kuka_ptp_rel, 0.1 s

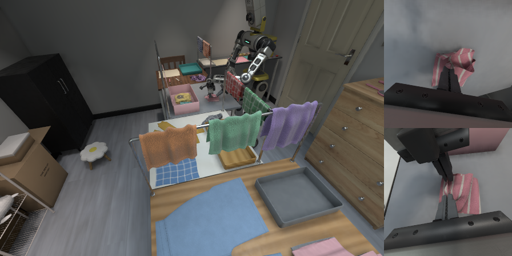R joints 30 -14 -80 69 -22 -84 75, 418 131 831, 75 -8 -66, 3 -99 15, 2. L joints 42 20 -45 68 58 -89 18, 487 123 829, -11 -28 -96, -19 -94 29, 2. Torso joints 486. Base. Camera 901 1453 1583, -12 -76 -64, -98 21 -6

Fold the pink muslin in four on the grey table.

R: GRIP(3.1)
L: GRIP(2.9)
